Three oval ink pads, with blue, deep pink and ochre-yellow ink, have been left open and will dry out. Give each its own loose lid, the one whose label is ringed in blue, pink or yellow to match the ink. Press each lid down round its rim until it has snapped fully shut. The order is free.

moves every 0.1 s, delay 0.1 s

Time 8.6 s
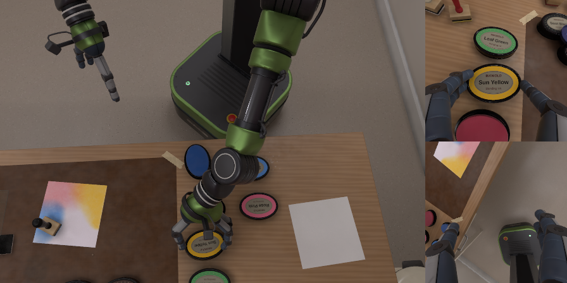C569 R429678355496596472437520575126t500425646i512574647m488574647e456624463 L491710263504584445401497489083t500549645i512454647m488444646e531615364

L497503501502500491500
L499504501501500493500
L499503501
L500502501
hold
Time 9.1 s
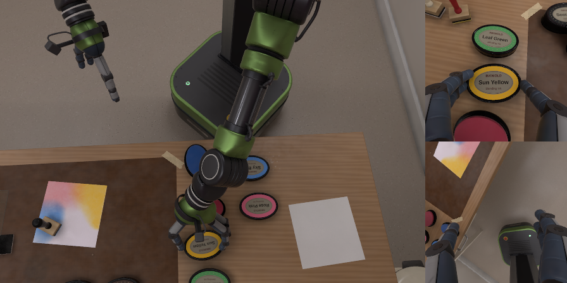C569 R429678355496596472437520575126t500425646i512574647m488574647e456624463 L490711263511584446401506489083t500549645i512454647m488444646e528613361

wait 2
Lt500484499i500510499m500519500
L501499501t500495500i500503500m500507501
L502499502t500501500i500499500m500499500
L502497502t500502500i500497500m500498500
L502491502t500503500i500496500m500497500
L501484501t500499500i500499500m500501500
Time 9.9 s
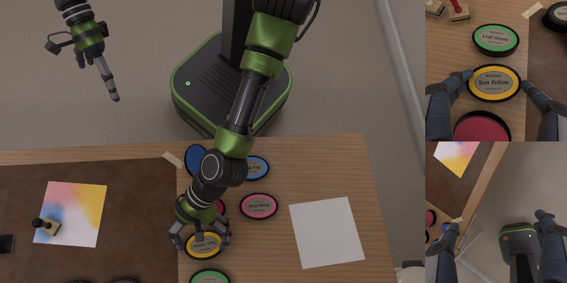C569 R429678355496596472437520575126t500425646i512574647m488574647e456624463 L491711263511584447401506489088t500552645i512452647m488442646e528614361

L501482500501501499500t500503500i500496500m500497500
L502485498503502499500t500495500i500503499m500505500
L502491497504503498500t500487500i500510499m500513500
L502495497504503498500
L501498498t500494500i500505500m500513500
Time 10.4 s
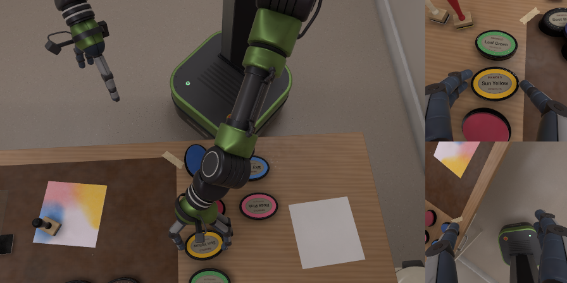C569 R429678355496596472437520575126t500425646i512574647m488574647e456624463 L491706262511585449401507491075t500545645i512456646m488449646e530615363

L501500499t500497500i500502500m500502500
L501503500t500490499i500508499m500507500
L501505501t500499500i500502500
L500508501
L500509502t500504501
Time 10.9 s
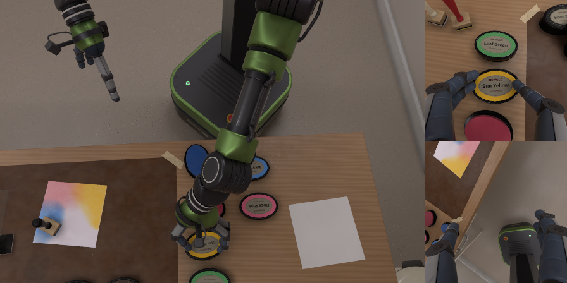C569 R429678355496596472437520575126t500425646i512574647m488574647e456624463 L491708262511586450401509493058t500537645i512463646m488459646e529613360

L500509501m500502500
L501510502t500503501
Lm500503501
Lt500505501
Lm500504501
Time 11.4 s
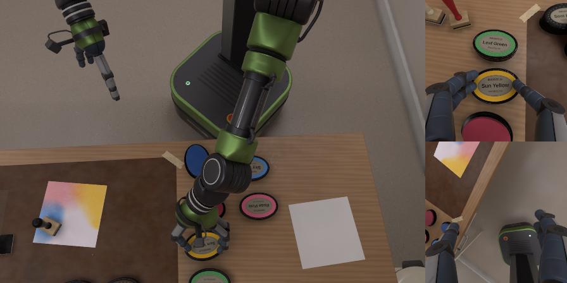C569 R429677356496596471437520575126t500425646i512574647m488574647e456624462 L491708261510585449401508493059t500537645i512462646m488459646e528612358

Lt500506501
Lm500505501
Lt500506501
Lt500506501
L501505505t500506502m500504501
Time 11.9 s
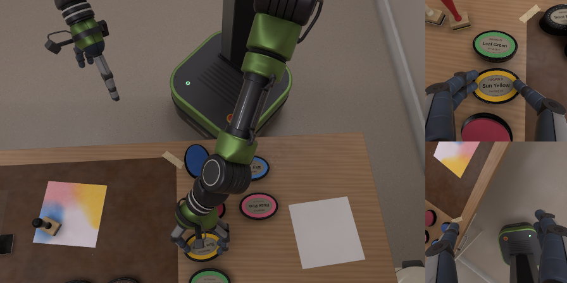C569 R429678355496596471437520575126t500425646i512574647m488574647e456624462 L491708261511585449401508493060t500538645i512462646m488461646e528611357

L501496504t500507502m500504501
L505485507
L512473512501501500500
L523467518500502500500t500501499m500499499
L536475528500503501500t500497499m500497499
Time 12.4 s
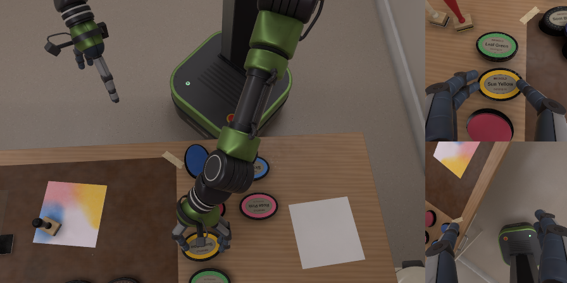C569 R428678354496596472437520575126t500425646i512574647m488574647e456624463 L493704262510586450401508493064t500544647i512462646m488464647e530615363

L545487535500504501500t500506499i500489500m500487499
L549497538500504501500t500515499i500481500m500479500
L550502538501504501500t500520499i500478500m500477500
L549505538501503501500t500514500
L546506535501503501500
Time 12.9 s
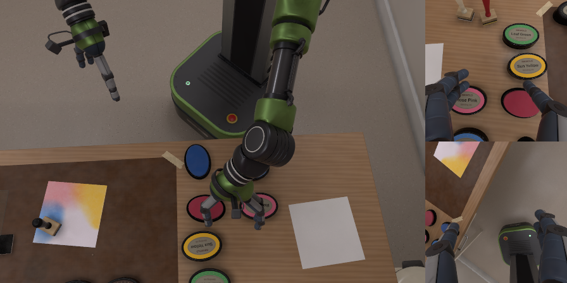C569 R429678355496596472437520575126t500425646i512574647m488574647e456624463 L512700277506587450400506499104t500561645i512440647m488440647e542624386

L538507530500503500500
L529506523
L520505516500501500500
L513504510
hold
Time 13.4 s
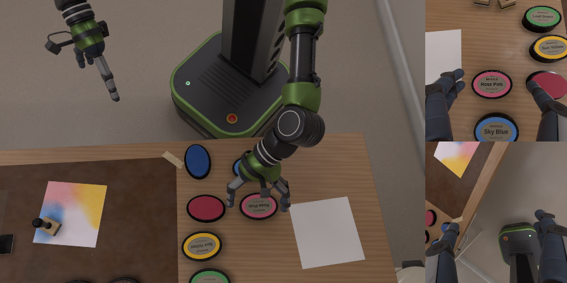C569 R429678355496596472437520575126t500425646i512574647m488574647e456624463 L524703286504587450400506502108t500563646i512438647m488438647e545625395

L503501503
hold
hold
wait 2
L501509501500501500500
L501519501
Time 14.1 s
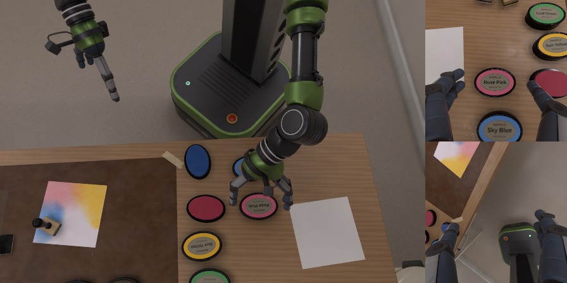C569 R429678355496596472437520575126t500425646i512574647m488574647e456624463 L524703287504587451400506502108t500563646i512438647m488438647e545625396

L501525500
L501523501500501500500
L500518501
L500512501
hold
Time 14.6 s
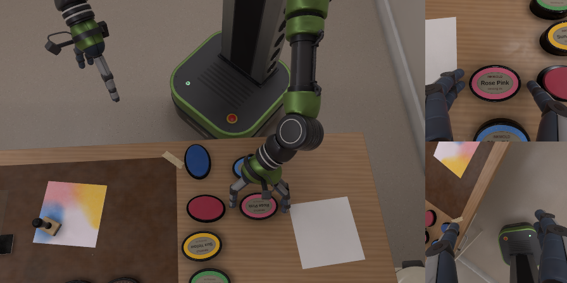C569 R429678355496596472437520575126t500425646i512574647m488574647e456624463 L525712286503587451400506503108t500563646i512438647m488438647e545625391

hold
hold
Lt500497500i500504500m500504500
Lt500489500i500512500m500512500
Lt500489500i500512500m500512500
Lt500489500i500512500m500512500
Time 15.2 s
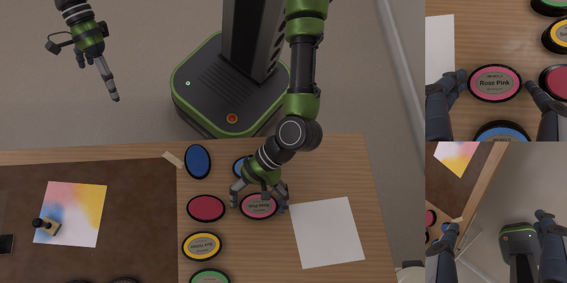C569 R429678355496596472437520575126t500425646i512574647m488574647e456624463 L525713287503587451400506503092t500556646i512447647m488446647e545625391

Lt500502500i500505500m500499500
Lt500499500i500501500m500501500
Lt500489500i500506500m500510500
Lt500477499i500514499m500518500
Lt500470497i500520498m500524499
Lt500473498i500517499m500525499
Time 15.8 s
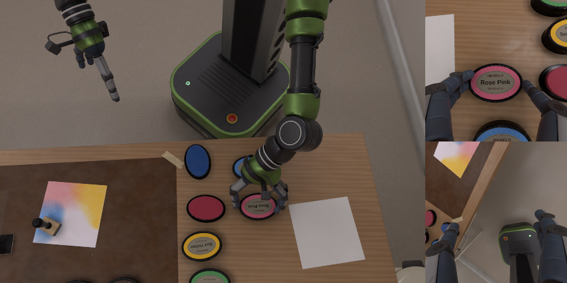C569 R429678355496596472437520575126t500425646i512574647m488574647e456624463 L525713287503587451400506503084t500552645i512455647m488446646e545625391

Lt500473497i500520498m500528498
Lt500475498i500519498m500526499
Lt500476498i500518498
Lt500477498i500517498m500524499
Lt500478499i500516498
L500495501t500479499m500523499
L500488501i500515498
L493480501499501501500t500480499
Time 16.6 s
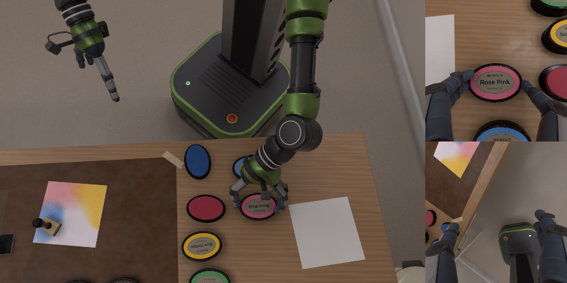C569 R429678355496596472437520575126t500425646i512574647m488574647e456624463 L525712286503587451400506503083t500551645i512455647m488446646e545625391

L479473501499502503500
L464474500500504505500
L451481499500505506500i500514499m500522500
L444491499500505506500
L441497498500505506500m500521500
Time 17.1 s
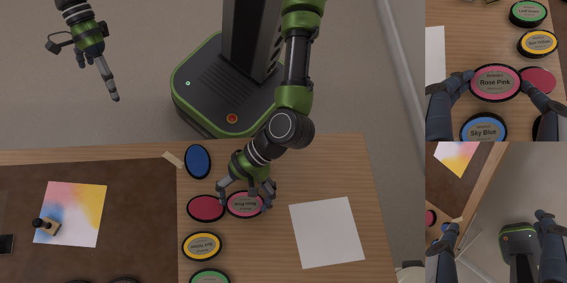C569 R429678355496596472437520575126t500425646i512574647m488574647e456624463 L511704286496587450400500508084t500552645i512455647m488446646e543625392

L446501499500505506500
L456504500500504505500
L470506500500503504500
L483507501
L492506501
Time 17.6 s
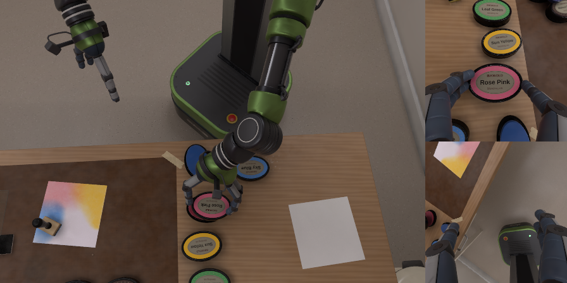C569 R429678355496596472437520575126t500425646i512574647m488574647e456624463 L494706285489586451401494513084t500552645i512455647m488446646e540624387

hold
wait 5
L501499501
hold
hold
L501502501499500499500
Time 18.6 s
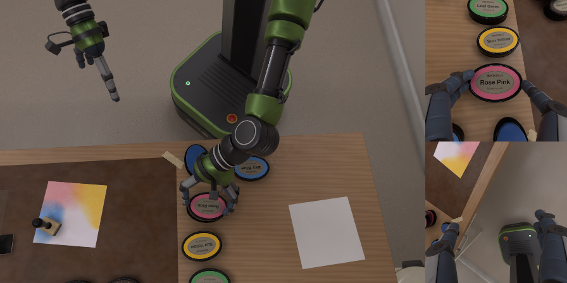C569 R429678355496596472437520575126t500425646i512574647m488574647e456624463 L494707285488586451401494513084t500552645i512455647m488446646e540624386

L500504501498499498500
L500505501
L499503501
L497502501
L495501501500500499500
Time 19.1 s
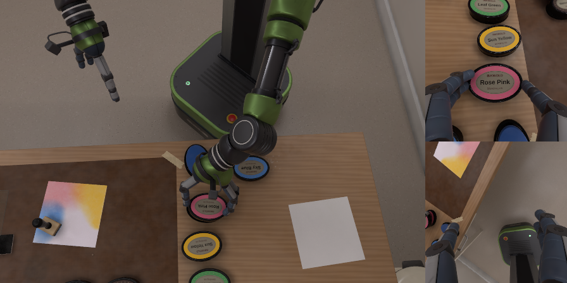C569 R429678355496596472437520575126t500425646i512574647m488574647e456624463 L494709285490586450401496512084t500552645i512455647m488446646e540624386

L495501501500500497500
L495502501500500494500
L496503501500500491500
L497504501499500490500
L498504501
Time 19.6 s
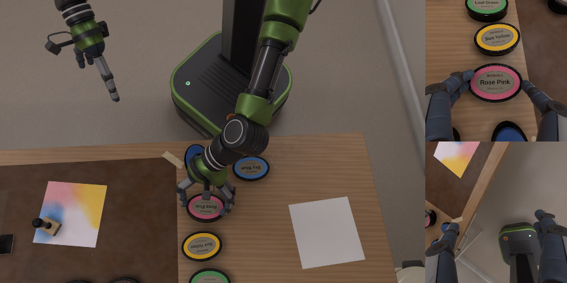C569 R429678355496596472437520575126t500425646i512574647m488574647e456624463 L492710285497586450401504512084t500552645i512455647m488446646e538623384

L500504501
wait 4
Lt500490500i500507499m500511500
L501499501t500501500i500500499m500500501
Lt500501500i500498500m500499500
L502498501t500502500i500497500m500498500
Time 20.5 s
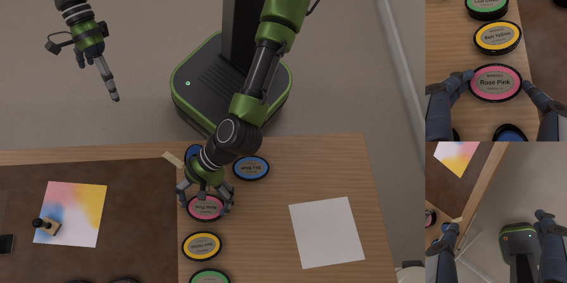C569 R429678355496596472437520575126t500425646i512574647m488574647e456624463 L492711285500586449401507512087t500553645i512455646m488445646e537623384

L502491501t500503500i500496501m500497500
L501485501t500501500i500499500m500501500
L500484500500501499500t500503500i500492500m500498500
L500487498501502499500t500494501i500504500m500505501
L499492496501502499500t500486501i500511500m500513501
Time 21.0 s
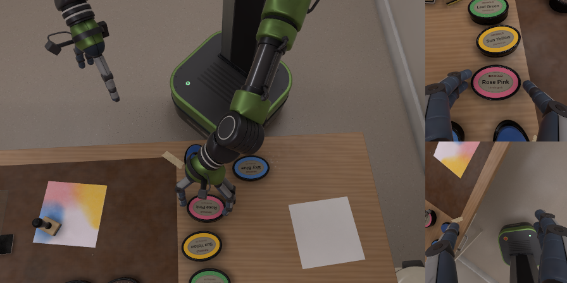C569 R429678355496596472437520575126t500425646i512574647m488574647e456624463 L492708285500586449401508513093t500556645i512449647m488443646e538624386

L499495496501502499500i500511500m500512500
L499498497t500489500i500504500m500511500
L500500499t500496500i500503500m500504500
L500504501t500497500m500505500
L501507501t500499500m500505500
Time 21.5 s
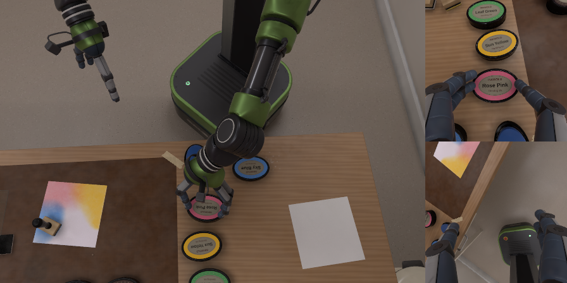C569 R429678355496596472437520575126t500425646i512574647m488574647e456624463 L492706284500587450402509515065t500541646i512460647m488457647e538623384

L500509501t500496499i500502499m500502499
L500509501t500500499i500501500m500502500
L501510501m500502500
L501511501m500503500
Lt500501501
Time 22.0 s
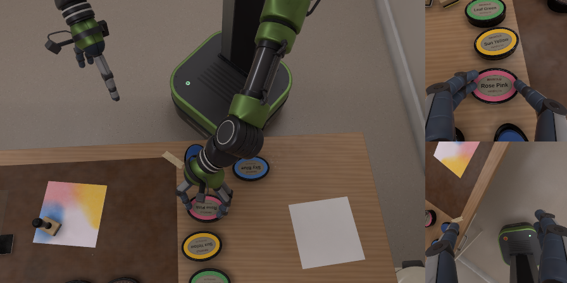C569 R429678355496596471437520575126t500425646i512574647m488574647e456624463 L492708284499586450401508515061t500539644i512462647m488459646e537623383

Lm500504501
Lt500501502m500505501
L502510502
Lm500506501
hold
L502505501t500502501m500507500
L502494501
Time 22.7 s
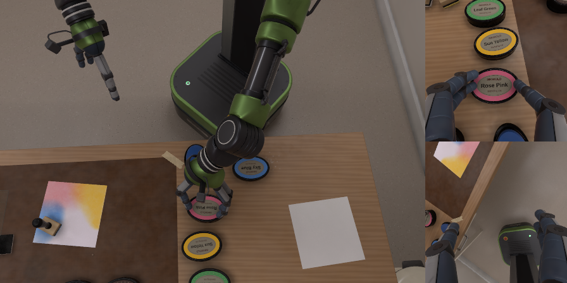C569 R429678355496596471437520575126t500425646i512574647m488574647e456624462 L492708284499586449401508515061t500539645i512462647m488459647e537623382

L508482507501499499500t500502501m500507500
L518471517501498499500
L531469530500496500500m500498500
L543480543500494501500t500499499m500496500
L550492550500493501500t500507499i500491500m500488500
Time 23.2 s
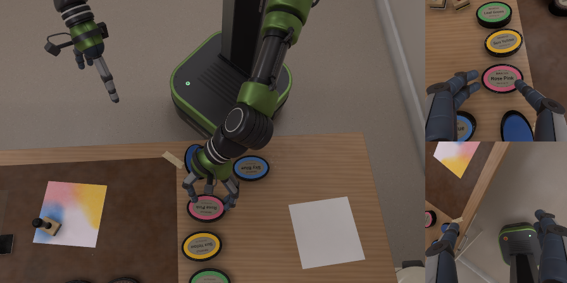C569 R429678355496596472437520575126t500425646i512574647m488574647e456624463 L499700291501587451401508512061t500541646i512462647m488464647e542625395

L554501551500493501500t500515499i500483500m500481500
L549506547500494501500t500522500i500477500m500476500
L541508539500495501500
L530508530499496500500
L521506521
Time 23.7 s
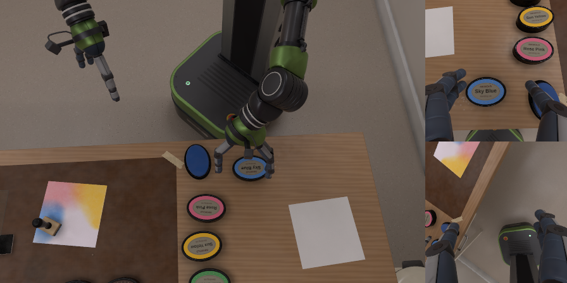C569 R429678355496596472437520575126t500425646i512574647m488574647e456624463 L517702308503587451400506504107t500563646i512438647m488438647e547625416

L513504514
L507502507500499500500
hold
hold
hold
